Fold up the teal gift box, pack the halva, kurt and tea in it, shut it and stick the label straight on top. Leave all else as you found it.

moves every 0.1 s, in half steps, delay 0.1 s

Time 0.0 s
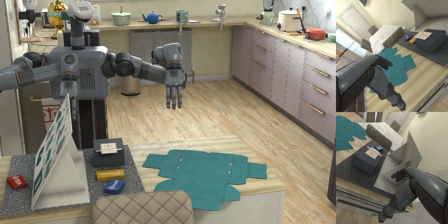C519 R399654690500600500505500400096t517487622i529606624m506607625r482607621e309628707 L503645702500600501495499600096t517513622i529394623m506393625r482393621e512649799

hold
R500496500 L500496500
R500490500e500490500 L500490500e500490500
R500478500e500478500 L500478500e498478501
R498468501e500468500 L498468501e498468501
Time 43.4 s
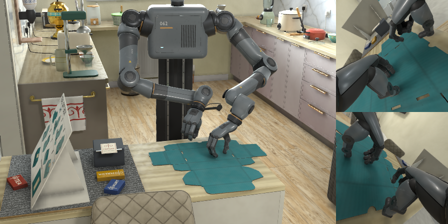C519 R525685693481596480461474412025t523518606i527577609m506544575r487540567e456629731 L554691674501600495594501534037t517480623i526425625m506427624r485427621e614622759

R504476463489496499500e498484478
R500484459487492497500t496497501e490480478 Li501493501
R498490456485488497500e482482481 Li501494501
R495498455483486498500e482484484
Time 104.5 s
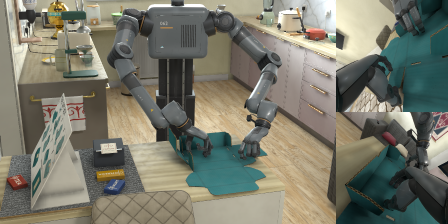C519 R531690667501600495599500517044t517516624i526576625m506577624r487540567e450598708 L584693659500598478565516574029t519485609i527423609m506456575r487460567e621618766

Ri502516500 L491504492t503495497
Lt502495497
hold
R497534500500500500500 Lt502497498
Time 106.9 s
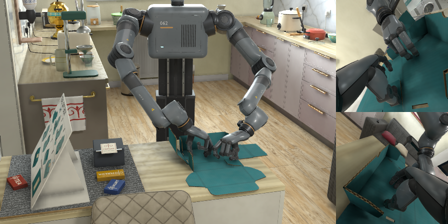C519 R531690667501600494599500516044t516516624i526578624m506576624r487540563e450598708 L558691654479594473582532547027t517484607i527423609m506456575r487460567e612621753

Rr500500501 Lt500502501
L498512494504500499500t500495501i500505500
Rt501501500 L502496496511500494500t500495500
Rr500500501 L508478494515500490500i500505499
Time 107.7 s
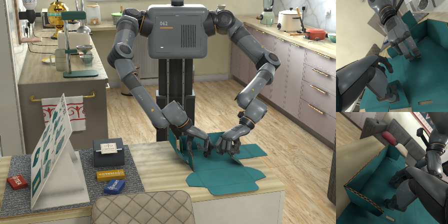C519 R531690667501600495599500516044t516517623i526579624m506576624r487540564e450598708 L562686655491599488586514549017t517478608i526432609m506456575r487460567e616614748

Rr500501498 L538510487511510488500t500497500i500505500
L538512487512510490500t500497500i500505500
Rt501503500 L540514489512510490500t500496500i500505500
L532514489508508491500t500496500i500505500
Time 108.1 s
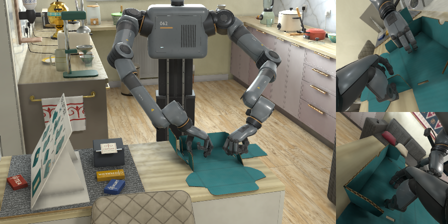C519 R531690667501600495599500516043t516517623i526579624m506575624r487541562e450598708 L571687654499600497590503543011t517475608i525438609m506456575r487460567e614611743

L517508492t500496500i500505500
Ri500498501 L503504495502500499500t500496500i500505500e502492496
R493534501 Lt500497500i500505500
Rt501503500r500500501 Lt500497500i500505500
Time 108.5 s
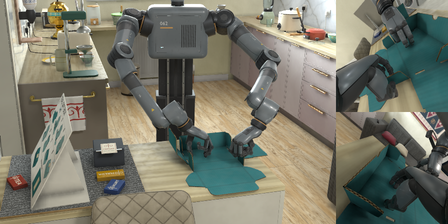C519 R531690667501600495599500516044t516517623i526579624m506575624r487541562e450598708 L574688653502600499591499541003t517470608i525444609m506456575r487460567e614610741

Rm500501500 Lt500496500i500505500
Lt500495500
Rt501502500i500499500 Lt500498500
Rr500499501 Lt501495497i500505496m500500499r500500499
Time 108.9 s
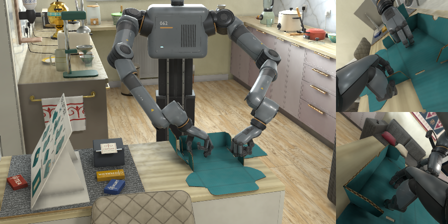C519 R531690667502600495599499516044t516517623i526578624m506576624r487541563e450598708 L574688653502600499591499541000t517466608i524449609m506456575r487460567e614610742

Rt501503500 Lt502488493i499511491m500500497r500500497
Rt501505500i500498500m500499499r500500499 Lt502484491i499514489
Rt501506500i500497500m500498499r500501498 Li499512491m500500497r500500497
Rm500498500r500500497 Lt502484492i499514490m500500497r500500497
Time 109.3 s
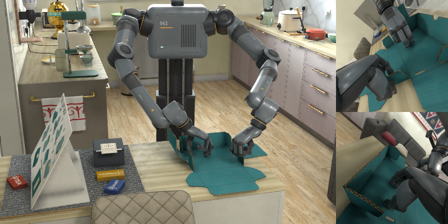C519 R531690667501600495599500516044t516517623i526579624m506575624r487541562e450598708 L574688653502600500591499541000t517465607i524451608m506455573r487460564e614610741

Rt501506500r500500497 Lm500500497r500500497
Rr500501498 Lm500500497r500500497
Rt501505500 Lm500500497r500500497
Rt501504500m500501500
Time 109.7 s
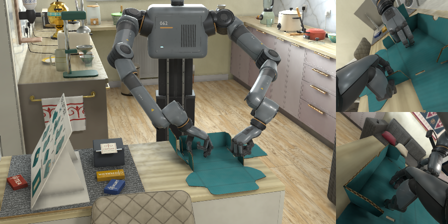C519 R531690667501600495599500516043t516517623i526579624m506574624r487542559e450598708 L574688653501600499591499541000t517464607i524451608m506455569r487460560e614610741

Rt501503500i500498500r500500501 Lm500500497r500499497
Rt501502500m500502500r500499502 L502502496502502499500t502489494i499511492m500500497
L497492505499514498500t502487493i499513491m500500497
Rt501503501r500499502 L493484516496524498500t503485491i499515489m500500497r500499499
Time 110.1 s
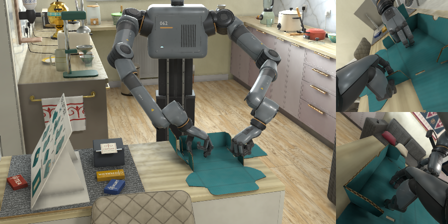C519 R531690667501600495599500516044t516517623i526579624m506576624r487541561e450598708 L573687654502600499593499537000t517464607i524450608m506455565r487459557e614609742

Rt501505500i500497501m500499500r500500501 L493482523486522496500t503482490i499517487
Rt501507500i500496501m500498500r500500499 L491486528475518492500t504480488i499519484r500499499
Rr500501498 L488490530471512490500t504478487i498521481
Rr500500497 L488496530470508491500i498521480r500499500
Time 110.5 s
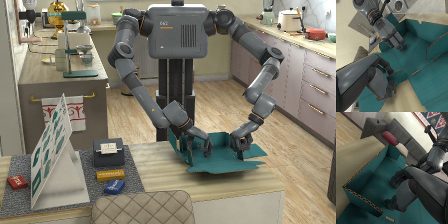C519 R531690667501600495599500517043t516517623i526578624m506574624r487541561e450598708 L573684659506599484597498526000t517464607i524450610m506455563r486458556e621608751

Rt501506500i500497500r500501498 L488502530468504492500
Rt501504500i500498500m500501500 L488508530468504492500
Rr500500501 L487514531468504492500
Rt501503500m500502500r500499503 L485520533470504491500
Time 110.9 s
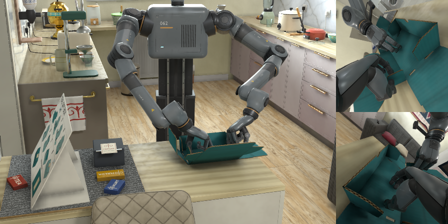C519 R531690667501600495599500517043t516517623i526578624m506574624r487542559e450598708 L572682664512589456597499525000t516464607i524449610m506455563r486457556e626609763

Rt501502500i500499501 L484530534472504491500
R492534499t501503500r500499503 L485542533475502492500
Rt501504500i500498501m500499500 L489552527479502494500
Rt501506500i500497500r500500499 L493558516485502494500
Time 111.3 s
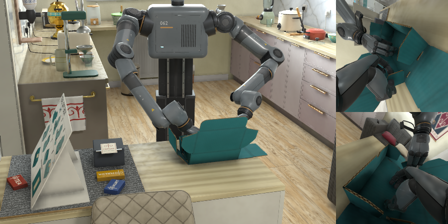C519 R531690667501600495599499517044t516517623i526578624m506576624r487541562e450598708 L570685670516578439597500525000t516465607i524450609m506455563r486457556e623618778

Rr500501498 L496548501493502495500
Li499519484
Rt501505500i500498500 L497528490
Rt501504500
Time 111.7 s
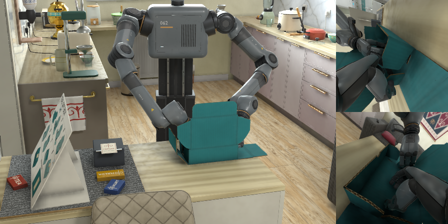C519 R531690667501600494599500516043t516517623i526578624m506575624r487542561e450598708 L570688672517573434597500525000t515467606i524452607m506455563r486457556e621622781

R492526499m500501500
R486488501t501499501i500502501m500504501r500499501
R484444505t501491501i501507501m500511501r500499504
R495412504501506494500t500484500i501513500m500515500r500499505
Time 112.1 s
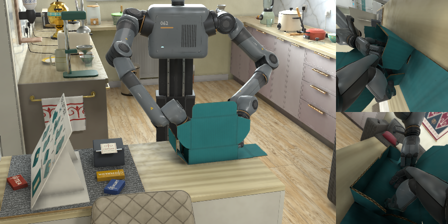C519 R529685668501600494599500517047t517516624i527581625m506579625r487541562e445592706 L569688671517573434597500525000t515467606i524452606m506455563r486457556e621622782

R504414515501514489500t500486500i501511500m500513500r500500505 L498526491
R509438518503522485500r500500503
R511462517504528479500
R509474518504530476500 L498526491
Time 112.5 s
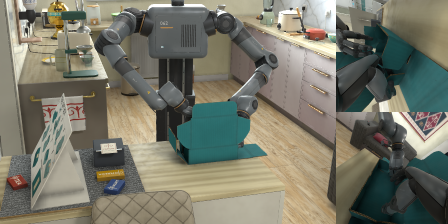C519 R532668674513599493599486498073t517502624i528591625m506592625r487540567e434583707 L569688671517573434597500524000t515467606i524452607m506455563r486457556e621622781

R511480520504530476500
R511484520502530478500
R509486518501530479500
R508488519501530479500
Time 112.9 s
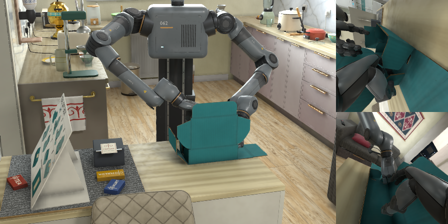C519 R534664680528595489592470475073t517502624i528591625m506592625r487540567e425586711 L569688671517573434597500524000t515467606i524452607m506455563r486457556e621621781

R508494519499532480500
R505500519498532481500
R502506519495532484500
R502510519493534485500e489546524
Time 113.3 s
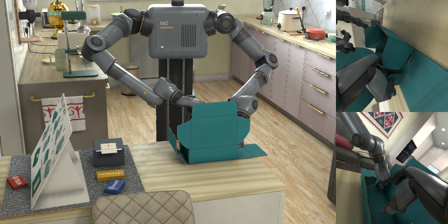C519 R535663685536591480581459457073t517502624i528591625m506592625r487540567e420593716 L569688671517573434597500524000t515467606i524452607m506455563r486457556e621621781

R502512519492534483500e496550524
R502516519492534483500
R503522516492532486500 L499526493502502499500
R509536511493532488500 L499526493495502497500
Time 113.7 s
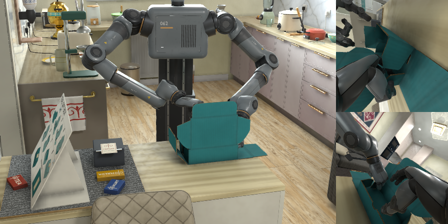C519 R536666690538584462560446441073t517502624i528591625m506592625r487540567e420606722 L570688671517572433597500524000t515467606i524452606m506455563r486457556e621622782

R513548503493528488500 L499526493489502493500
R516548487495516494500e535546515 L498526494487500493500
R518540468499506498500e533520496 L498526494484500493500
R517526461 L501526494484502493500
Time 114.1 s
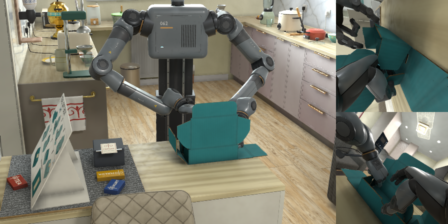C519 R540675688538581455550442436074t517502624i528591625m506592625r487540567e427616726 L569688671520562424597500525000t515468607i524453606m506455563r486457556e615627788

R513512462 L501526494484502493500
R507502474 L501524494484500493500t507475486i499517488
Rt500501500 L501524494484500493500
R502504493 L501524494484502493500
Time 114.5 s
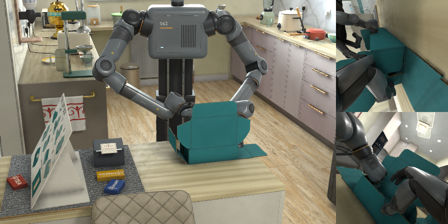C519 R541675684538581456551442436074t517501624i528591625m506592625r487540567e429616725 L569688671521552417597500525000t514468608i524453605m506455563r486457556e609632794

Rt500502500 L502524496484502493500
L503524495489500493500
hold
Rt500502500
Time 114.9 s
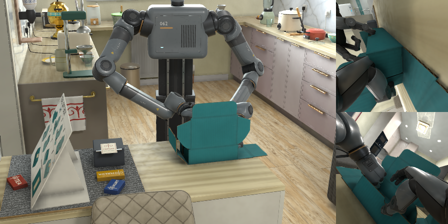C519 R541676684538581456551442436074t517501624i528591625m506592625r487540567e429616725 L569687671522548415597499525000t514468608i524453606m506455563r486457556e607633795

hold
Rt500502500
hold
R501504492
R503506487
R504508486
Rt499503500
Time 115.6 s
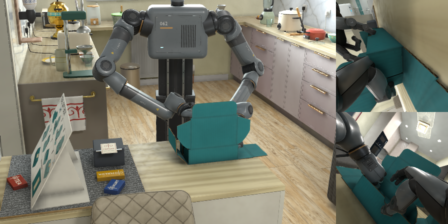C519 R541676684538581456551442436075t517501623i528591625m506592625r487540567e429617725 L569687671522548415597499525000t514468608i524453606m506455563r486457556e607633795

hold
Rt499504501
hold
R501504492i500497500m500498500
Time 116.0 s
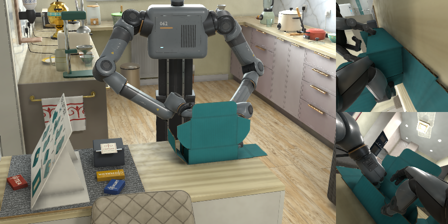C519 R541676684538582456551442436074t517501623i528591625m506592625r487540567e429617725 L569687671522548415597499525000t514468608i524453606m506455563r486457556e607633795

R495502504t500502500i499492500m500492500
R485496517500498500500t500501500i499488500m500488500
R471480518504490505500t500499500i499488500m500488500e461468496
R458464511510484510500t500506500i500499500m500499499r500500499e446440487
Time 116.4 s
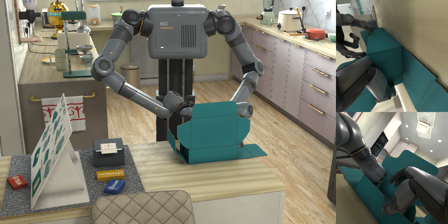C519 R536672688537583459555445438061t517502624i526579625m506580625r487540567e425614725 L569687671522548415597499525000t514468608i524453606m506455563r486457556e607633796

R442454495514478514500t501522499i500495499m500495498r500500498e435414486 L502524493
R432452483515474516500t500504500i500498500m500497500r500499500e430398490
R423460472514474517500t500503500r500500501e433400503
R413470462511476514500t500499500m500500501e437414520
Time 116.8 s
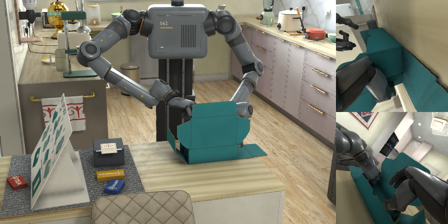C519 R523663687534590473570457443049t517512624i526577625m506577625r487540566e410594723 L569687671522548415597499525000t514468608i524453606m506455563r486457556e607633796

R408476456510478512500t501518497i500493499m500495498r500501499e442434534
R408482453510478512500t500501500i500499500m500500499r500501500
R412486448509478511500t500503500i500499500m500499500r500499500
R412494442506478511500t499495501i500504500m500502501r500499501
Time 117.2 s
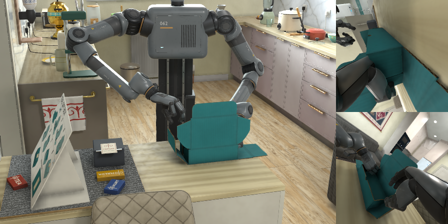C519 R500658677529595485583468455041t517518623i526575625m506576624r487540567e399584733 L569687671522548415597499525000t514468608i524453606m506455563r486457556e607633795

R416504437505480509500i500502500
R423518433505480506500
R442544434503480503500m500501500
R459562443501484502500
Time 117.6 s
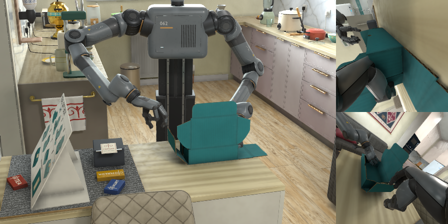C519 R484663665527596491590472468043t517517624i526577625m506577624r487540567e398591736 L569687671522548415597499525000t514468608i524453606m506455563r486457556e607633795

R480546465501490502500
hold
hold
hold
